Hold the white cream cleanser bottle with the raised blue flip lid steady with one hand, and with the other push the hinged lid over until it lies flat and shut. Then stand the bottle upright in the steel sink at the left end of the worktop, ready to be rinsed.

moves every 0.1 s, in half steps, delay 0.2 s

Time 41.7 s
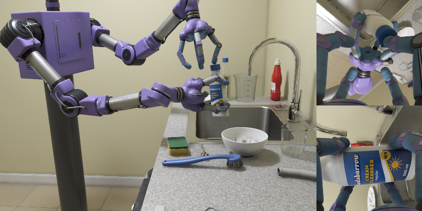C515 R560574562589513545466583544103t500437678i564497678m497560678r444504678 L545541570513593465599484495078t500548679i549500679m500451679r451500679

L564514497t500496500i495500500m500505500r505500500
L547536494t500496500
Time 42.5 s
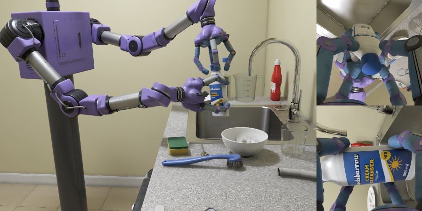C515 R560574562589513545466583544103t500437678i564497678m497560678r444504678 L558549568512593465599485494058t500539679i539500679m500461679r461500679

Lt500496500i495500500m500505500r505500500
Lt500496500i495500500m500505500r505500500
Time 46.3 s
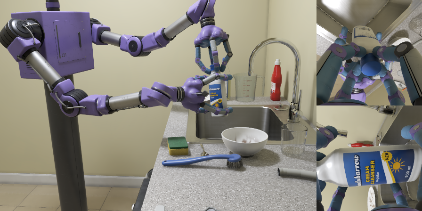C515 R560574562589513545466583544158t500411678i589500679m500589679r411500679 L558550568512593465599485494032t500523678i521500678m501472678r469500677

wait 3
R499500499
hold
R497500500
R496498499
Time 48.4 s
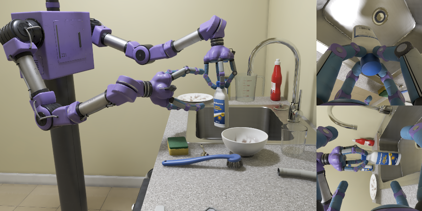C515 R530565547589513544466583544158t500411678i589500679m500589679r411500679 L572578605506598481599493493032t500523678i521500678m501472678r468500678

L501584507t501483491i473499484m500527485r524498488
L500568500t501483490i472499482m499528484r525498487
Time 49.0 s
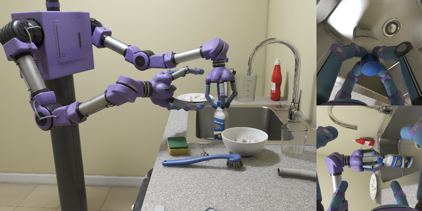C515 R530565547589513545466583544158t500411678i589500679m500589679r411500679 L573601608505598482599493492032t500523678i521500678m501472678r469500677

hold
Lt501488494i480500488m500521489r518498492
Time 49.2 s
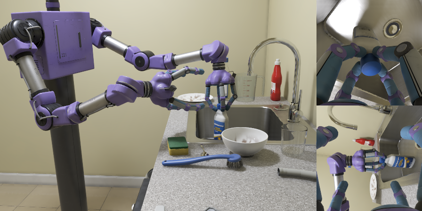C515 R530565547589513545466583544158t500411678i589500679m500589679r411500679 L573602608506598482599493492032t500523678i521499678m501472678r469500677

Lt501489494m500520490r517498493
Lt501489494i480500489
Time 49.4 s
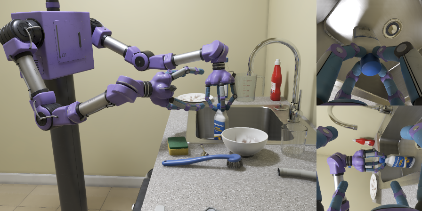C515 R530565547589513545466583544158t500411678i589500679m500589679r411500679 L573602608506598482599493492032t500523678i521500678m501472678r469500677

L500494500t501489493r517498492
Lt501489494
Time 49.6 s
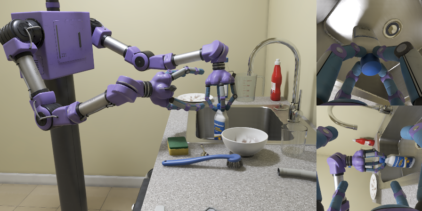C515 R530565547589513545466583544158t500411678i589500679m500589679r411500679 L573602608506598482599493492032t500523678i521500678m501471678r468500678

hold
hold
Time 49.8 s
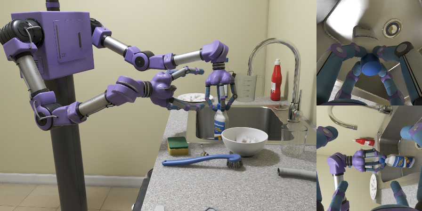C515 R530565547589513545466583544158t500411678i589500679m500589679r411500679 L573602608506598482599493492032t500523678i521500679m501471678r469500678

hold
L500494500504500501500
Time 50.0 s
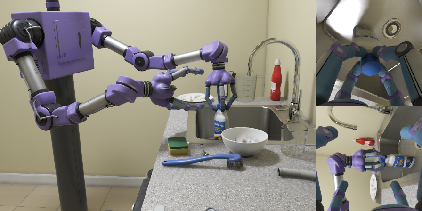C515 R530565547589513545466583544158t500411678i589500679m500589679r411500679 L573602608506598482599493492032t500523678i521500679m501471678r469500678

L500494500507500502500
L500498500507500502500t501487493i479499487m499522488r518498491
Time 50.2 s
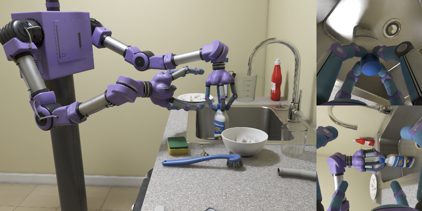C515 R530565547589513545466583544158t500411678i589500679m500589679r411500679 L573602608505598483599493492032t500523678i521500679m501471678r469500678

L499504501t501488494i480499488m499520489r517498492
L500506500501500501500t501489494
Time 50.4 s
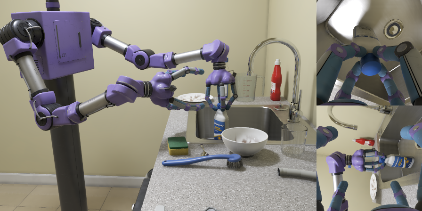C515 R530565547589513545466583544158t500411678i589500679m500589679r411500679 L573602608505599486600494492032t500523678i521500678m501472678r469500678

L500506500t501489494
L500506500t501489494
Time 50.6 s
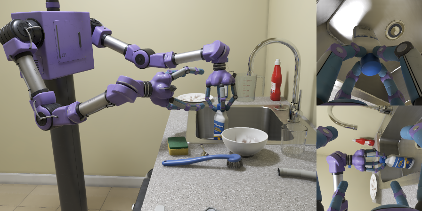C515 R530565547589513545466583544158t500411678i589500679m500589679r411500679 L573603608504599487600495492032t500523678i521500678m501471678r469500678

L500508500t501489494
L500508500t501489494
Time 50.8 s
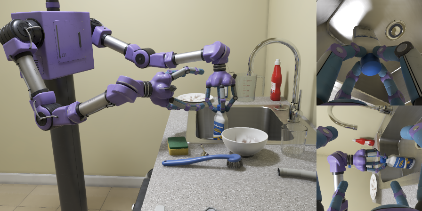C515 R530565547589513545466583544158t500411678i589500679m500589679r411500679 L573604608504599487600495492032t500523678i521500678m501472678r469500678

L500514500t501489494i481499489
L499518501t501487493i478499487m499523488r520498491
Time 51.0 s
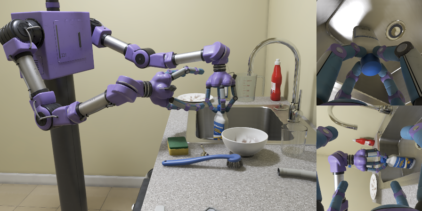C515 R530565547589513545466583544158t500411678i589500679m500589679r411500679 L573604608505599487600494492032t500523678i521500678m500472678r468500677

L499500501t501485492i476499485m499525486r523498489
Lt501485492
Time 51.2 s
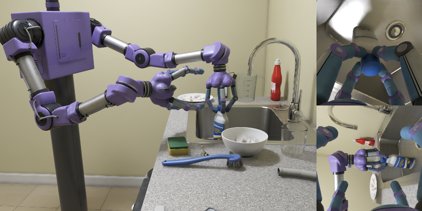C515 R530565547589513545466583544158t500411678i589500679m500589679r411500679 L573604608505599487600494492032t500523678i521499678m500472678r468500677

Lt501485492
Lt501485492
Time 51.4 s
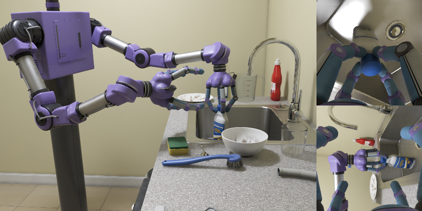C515 R530565547589513545466583544158t500411678i589500679m500589679r411500679 L573604608504599487600495492032t500523678i521499678m500472678r468500677

L500500500t501485492m500526486
Lt501485492
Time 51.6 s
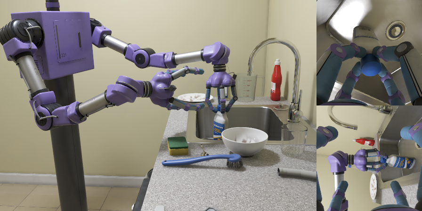C515 R530565547589513545466583544158t500411678i589500679m500589679r411500679 L573604608504599487600494492032t500523678i521499678m500472678r468500677

Lt501493496i487500493m500513493r512499495
Lt500501500i499500500m500501500r501500500
Lt500502500i502500500m500498500r498500500
Lt500504500i504500500m500496500r496500500
L500500500t500513500i516500500m500490500r489500500
Lt500525501i529500500m500475500r475500501
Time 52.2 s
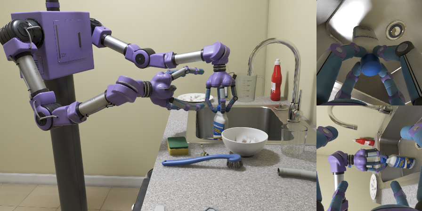C515 R530565547589513545466583544158t500411678i589500679m500589679r411500679 L573604608504599487600495492036t500525678i522499679m500469678r467500678

Lt500521501i525500501m500476500r481500501
Li515501500m500488500r491500500
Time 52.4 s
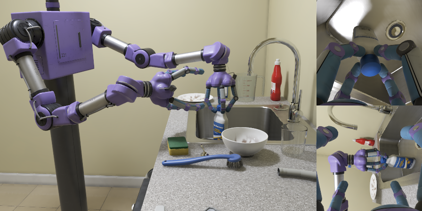C515 R530565547589513545466583544158t500411678i589500679m500589679r411500679 L573604608504599487600495492048t500532678i529499678m500464678r461500678

Lm500499500r502500500
Lt500501500m500504500
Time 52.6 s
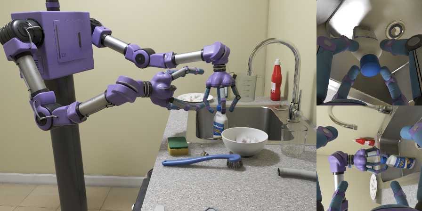C515 R530565547589513545466583544158t500411678i589500679m500589679r411500679 L573604608504599487600495492081t500548679i547499679m500447679r446500679

Li501500500
hold
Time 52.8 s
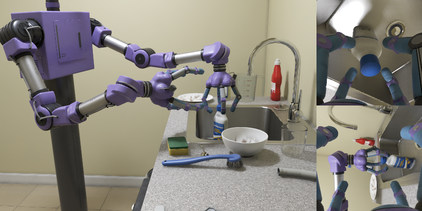C515 R530565547589513545466583544158t500411678i589500679m500589679r411500679 L573604608504599487600495492082t500549679i549500678m500448678r448500678

L500498500
hold
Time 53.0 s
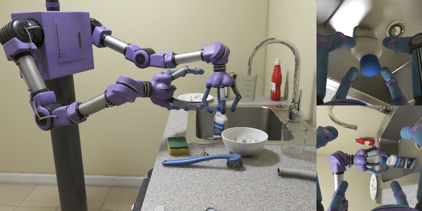C515 R530565547589513545466583544158t500411678i589500679m500589679r411500679 L573604608504599487600495492080t500549679i550500678m500450678r450500679

L500490500
L500476500
L499452501
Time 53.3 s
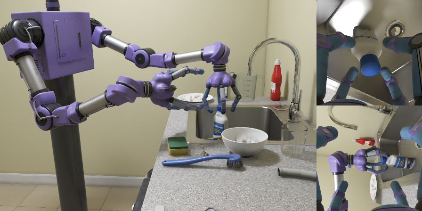C515 R530565547589513545466583544158t500411678i589500679m500589679r411500679 L573604608504599487600495492080t500549679i550500678m500450678r450500679

L496426504500500497500
L491416508499498493500
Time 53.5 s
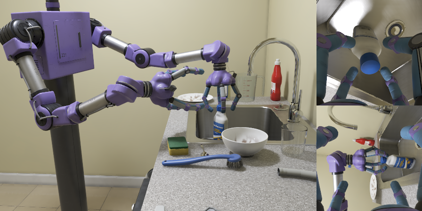C515 R530565547589513545466583544158t500411678i589500679m500589679r411500679 L573601608504599487600495492080t500549679i550500678m500450678r450500679

L481420515496498490500
L476426521493498487500
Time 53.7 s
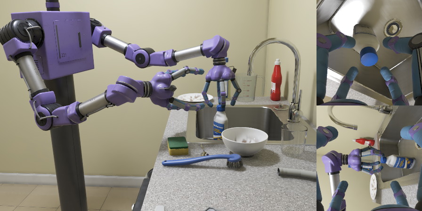C515 R530565547589513545466583544158t500411678i589500679m500589679r411500679 L572592609507599486599492492080t500549679i550500678m500450678r450500679

L471426525492498483500
L468424528492498480500
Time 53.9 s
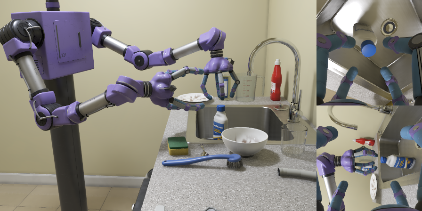C515 R530565547589513545466583544158t500411678i589500679m500589679r411500679 L570583610511598484599488494080t500549679i550500678m500450678r450500679

L471436525493498484500
L481454518496500490500
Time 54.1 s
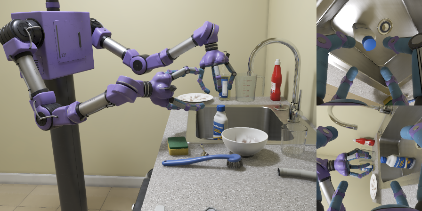C515 R530565547588513545466583544158t500411678i589500679m500589679r411500679 L567575613519596481598480495080t500549679i550500678m500450678r450500679

L490476510499500496500
hold
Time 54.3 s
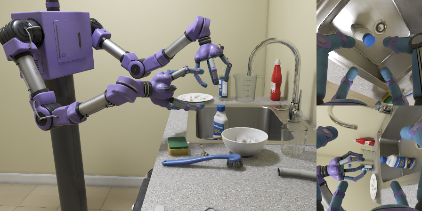C515 R530565547588513545466583544158t500411678i589500679m500589679r411500679 L565569615525594479596474496080t500549679i550500678m500450678r450500679

L500500500
hold
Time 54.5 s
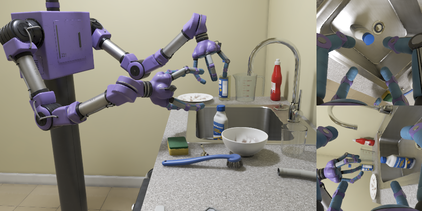C515 R530565547589513545466583544158t500411678i589500679m500589679r411500679 L564567616526594478596472497080t500549679i550500678m500450678r450500679

hold
hold
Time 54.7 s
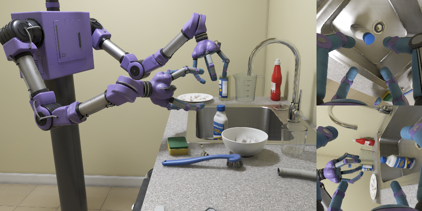C515 R530565547589513545466583544158t500411678i589500679m500589679r411500679 L564567616526594478596473496080t500549679i550500678m500450678r450500679

L500502500
L500504500
L500504500
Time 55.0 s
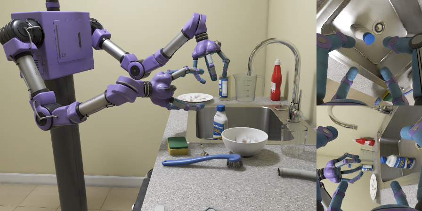C515 R530565547589513545466583544158t500411678i589500679m500589679r411500679 L564567616526594479596473496080t500549679i550500678m500450678r450500679

hold
hold
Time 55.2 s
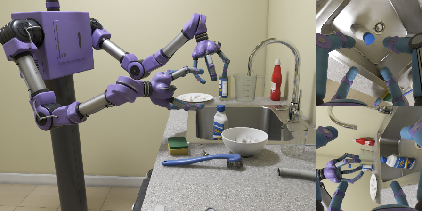C515 R530565547589513545466583544158t500411678i589500679m500589679r411500679 L564567616526594479596473496080t500549679i550500678m500450678r450500679

hold
hold
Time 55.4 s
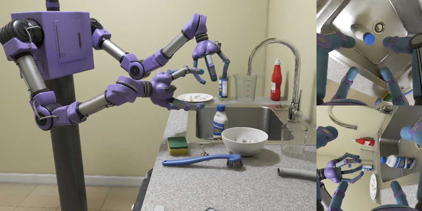C515 R530565547589513545466583544158t500411678i589500679m500589679r411500679 L564567616526594479596473496080t500549679i550500678m500450678r450500679

hold
hold
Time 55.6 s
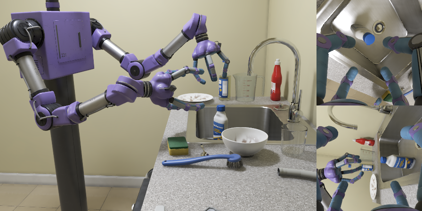C515 R530565547589513545466583544158t500411678i589500679m500589679r411500679 L564567616526594479596473496080t500549679i550500678m500450678r450500679

hold
hold
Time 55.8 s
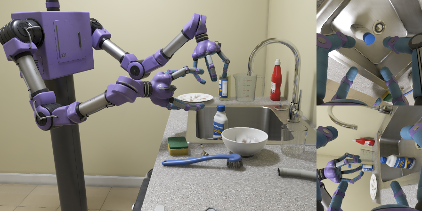C515 R530565547589513545466583544158t500411678i589500679m500589679r411500679 L564567616526594479596473496080t500549679i550500678m500450678r450500679

hold
hold
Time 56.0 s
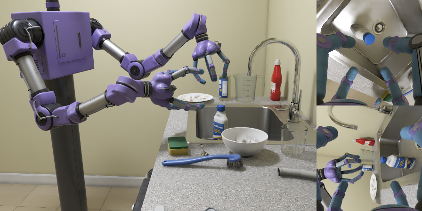C515 R530565547589513545466583544158t500411678i589500679m500589679r411500679 L564567616526594479596473496080t500549679i550500678m500450678r450500679

done
